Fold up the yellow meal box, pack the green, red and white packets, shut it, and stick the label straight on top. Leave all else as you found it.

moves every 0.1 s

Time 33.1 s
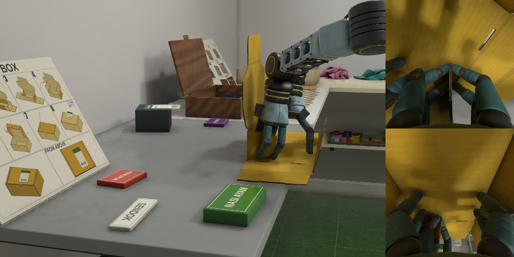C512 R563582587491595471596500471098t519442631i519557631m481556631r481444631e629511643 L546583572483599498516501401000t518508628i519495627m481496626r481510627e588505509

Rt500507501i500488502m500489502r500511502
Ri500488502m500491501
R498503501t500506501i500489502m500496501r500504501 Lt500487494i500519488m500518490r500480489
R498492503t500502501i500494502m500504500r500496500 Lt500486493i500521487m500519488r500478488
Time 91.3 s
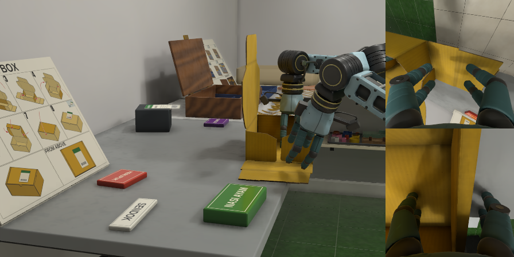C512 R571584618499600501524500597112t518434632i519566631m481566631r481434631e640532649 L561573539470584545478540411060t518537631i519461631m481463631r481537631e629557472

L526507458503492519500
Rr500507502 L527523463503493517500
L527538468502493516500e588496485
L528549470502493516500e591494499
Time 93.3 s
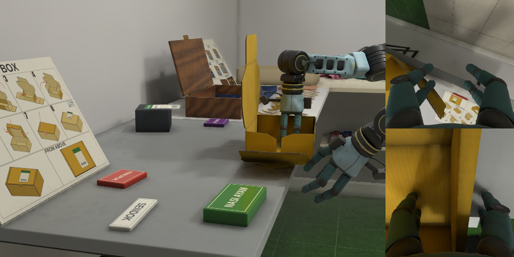C512 R571584618500600501524499597112t519434631i519566631m481566631r481434632e640532649 L566585526442569543478537410058t518537631i519463631m481464631r481537631e664558464

Rr500507503 L502450530498503493500
Rt500502501 L500462526498508490500
L497475519499513487500
L494484512499517486500
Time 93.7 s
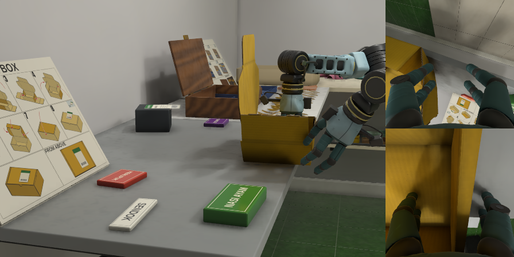C512 R571584618499600501525499597112t519433631i519566631m481566631r481433631e640532649 L567574534454576546473538411058t518537631i519463631m481464631r481537631e651560467

L493487509499519486500
Rt500503500r500508502 L493488508499519486500m500498500
Rr500509502 L493488508500519486500
L493488508500519486500m500497501
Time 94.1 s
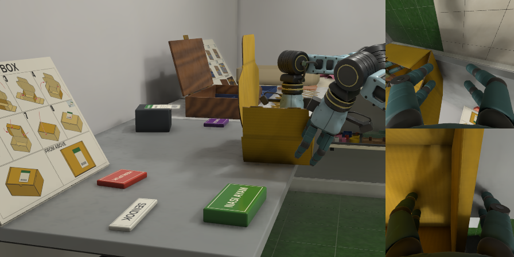C512 R570584618500600501524499597112t519434631i519566631m481566631r481433631e640532649 L566570537477581553462543418058t518537631i519463631m481464631r481537631e637557467

L490488509500518486500
L476489513499514489500
L462490517498508492500t501499500i500501500m500500499r500499500
Rr500509504 L459491520498498496500t500496500i500507500m500507499r500493500
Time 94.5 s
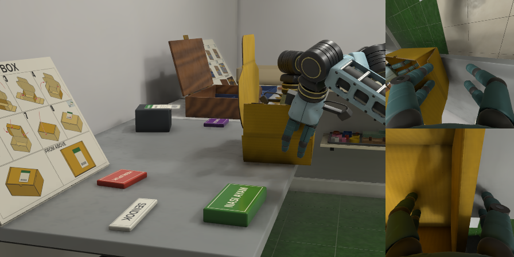C512 R570584618499600501524499597112t519434630i519566631m481566631r481433630e640532649 L560567540494583555455547424058t518537631i519463631m481462632r481537631e621553473

L465492521498489498500t500492499i500513499m500513498r500487499
Rt500503502 L472493520498483500500t500489498i500516498m500516498r500484498
Rr500510504 L476493519499482501500t500502500i500497500m500496500r500504500
L483495513499486501500i500492501m500490501
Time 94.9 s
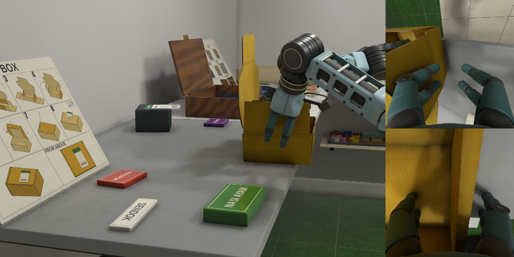C512 R570584618499600501524499597112t518434631i519566631m481566631r481433631e640532649 L549564547487585551469546417042t518531631i519472630m481472630r481528630e613550480

Lm500486501
Rr500511504 L496500503500496501500i500493500m500494500
Li500495500m500499500
hold
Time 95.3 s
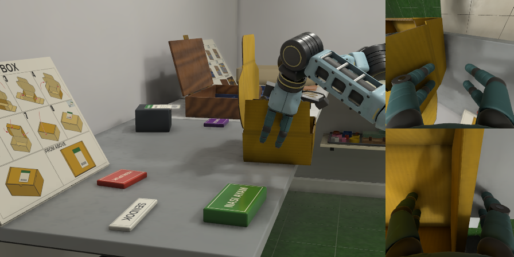C512 R570584618499600501524499597112t518434631i519566631m481566631r481433631e640532649 L547563548484585551473545415054t518535631i519465631m481463631r481535631e612550482

hold
Lm500501500
Rr500511504 Li500497501
Rt501503501 L498502500
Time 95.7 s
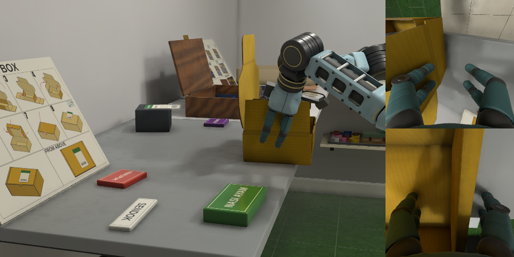C512 R570584618499600501524499597112t518434631i519566631m481566631r481433631e640532649 L547563548484585551473545415055t518535631i519464631m481464631r481535631e612550482

L497503500
Rr500512504
Li500499500
hold
hold
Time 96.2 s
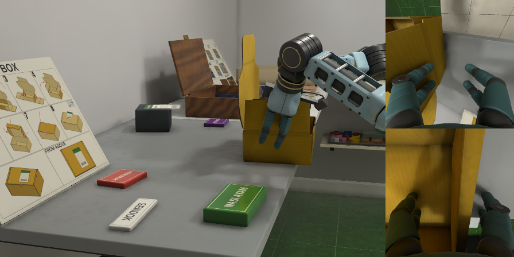C512 R570584618499600501524500597112t519434631i519566631m481566631r481434631e640532649 L546564548484585551473546415056t518535631i519463631m481464631r481535631e612550482

L502493516499497499500t500499500i500501500m500502500r500498500
L505486530499495498500i500502500m500501500r500499500
R502513501 L507486541501496497500
L508494542505498496500t500503500i500497500m500498500r500503500
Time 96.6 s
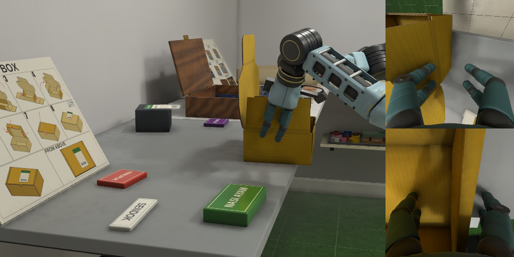C512 R570584618500600501524500597112t519434631i519566631m481566631r481434631e640532649 L548561555483585550476545414052t518535631i519467631m481465631r481534631e610550486

L508505538506500496500t500503500i500495500
L508514533t500505500i500486500m500495500r500505500
L507522528498500500500i500483500r500504500
Rt500502501 L506526522491500502500t500501500m500499500r500501500
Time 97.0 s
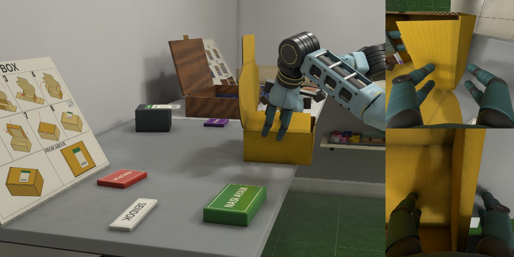C512 R570584618500600501524499597112t519434631i519566631m481566631r481434631e640532649 L550563566486584553478550416060t518539631i519463631m481462631r481538631e610551492

L504524515487500504500t500499500i500492500
L502520509486500504500
L501517505486500504500i500500501
L500514504487500504500t500495500i500505501m500505500r500495500e497498512
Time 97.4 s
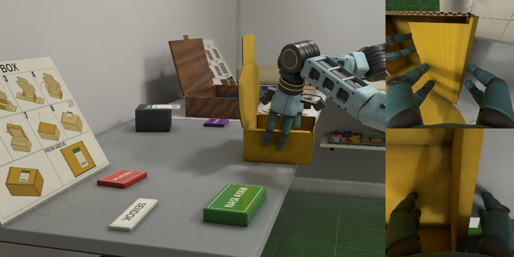C512 R570584618499600501525499597112t519434631i519566631m481566631r481433631e640532649 L551571570483590540476536410067t518538631i519455630m481462631r481538631e608550496

L500511502488500504500i500501501
L500509501490500503500t500495500m500505500r500495500
Rr500513505 L500507500491500503500i500507500m500506500r500494500
L499506499492500503500t500495499i500512499m500508499r500492499e494494500
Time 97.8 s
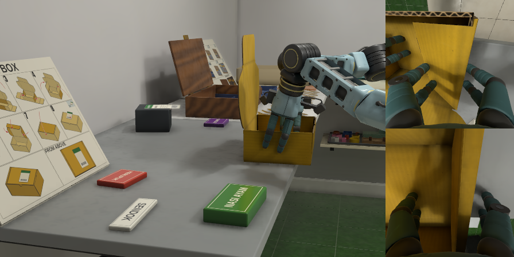C512 R570584618499600501525499597112t519434631i519566631m481566631r481433631e640532649 L552574570479593529475524406062t518534631i519456631m481467631r481533631e607550499

L499506499492499503500t500494499i500514499m500508499r500492499e493493498
L499506498492499503500t500494499m500507499r500493499e492492497
L499506498493500503500i500508499r500494499e493492497
L499505498494500503500t500496500i500506500m500504499r500494499e494493496
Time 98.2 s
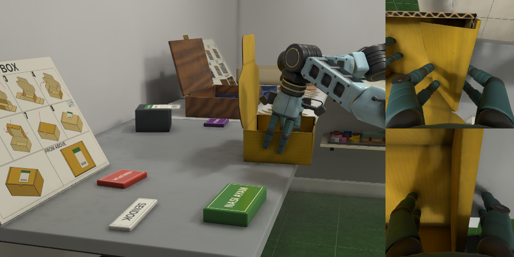C512 R570584618500600501524499597112t519434631i519566631m481566631r481433631e640532649 L551575570476595521475514404049t518530630i519464631m481473630r481528630e605547498

L499504498495500503500t500496500i500506500m500505499r500493499e494493496
L499504498495500504500t500492499i500512499m500510498r500489498e495494496
Rr500514504 L499504498495500504500t500491499i500513499m500512498r500488498e496495497
L499503497495500503500t500490498i500514497m500512497r500487497
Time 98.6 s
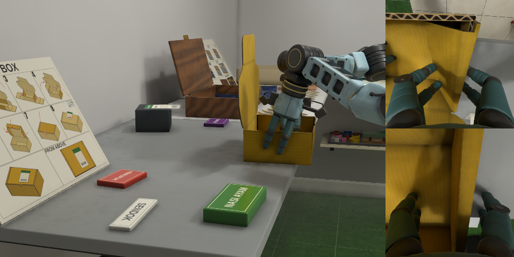C512 R570584618500600501524500597112t519434631i519566631m481566631r481433631e640532649 L551576569472595515475508404040t518526630i519469631m481477630r481524630e603545497

L500503498496500503500t500490498i500513497m500512497r500485496
L500502498497500504500t500490498i500512498m500513497r500484496
L500501498498500505500t500490498i500510498m500513497r500484495
L500501498499500505500t500491497i500508498m500512496r500484494e499499493
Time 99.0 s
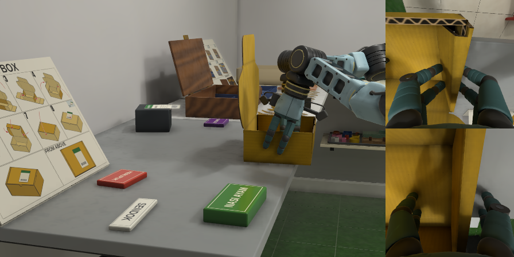C512 R570584618500600501524499597112t519435631i519566631m481566631r481434631e640532649 L551577567467594511475502403021t518518629i519481629m481485629r481517629e603545496

L500500498500500504500t500491497i500508497m500513495r500484494
L500500497500500504500i500510497m500515494r500483493
L500499496500500503500t500491497i500511496m500516493r500482492
R502509501 L499499496500500503500t500491497i500513496m500517492r500481492
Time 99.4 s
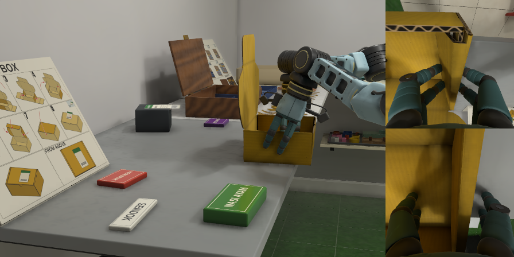C512 R570584618499600501524500597112t519434631i519566631m481566631r481434631e640533649 L551576567463592510474501403019t518516629i519480629m481485629r481515629e603544494

R501490500 L497501497500500504500t500491496i500514495m500519491r500481491
R500466500507502498500 L494504499500500505500t500491496i500516494m500520490r500480490
R499444499 L488504501500500505500t500490497i500517494m500521490r500479490
R500431498t500504500i500495500m500494500r500505499e486465504 L484503503t500489496i500518494m500522489r500478489
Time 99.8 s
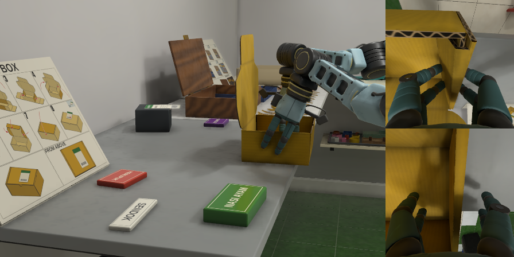C512 R570576618501600505526495597112t519436632i519566631m481566631r481445635e638529649 L549577567460591511474500403018t518515628i519481628m481485629r481515629e603545493

R501435499t500503499r500497497e487460506 L472503508500501502500i500518493m500523488r500477488
R498445501t500503499m500494500r500495497e488457506 L459503512500502501500t500487495i500519493m500524488r500476487
R484460505501500499500t500503499i500496499m500495500r500497497e485457497 L448503517500503501500i500520492m500525486r500475486e483478530
R471473509t500501500i500498500m500497501r500499499e482462485 L444503518t500486494i500521492m500526486r500474485e481472533
